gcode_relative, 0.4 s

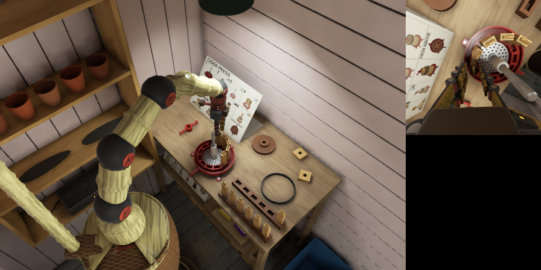R 510 -420 166, -1 1 -100, -91 42 1, 28. Base. Camera -498 -314 1442, 61 -2 -79, -9 -99 -5

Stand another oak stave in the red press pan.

G91 G1 X-32.8 Y-17.0 Z32.7 A-0.3 B-0.2 C-2.2 S28.1
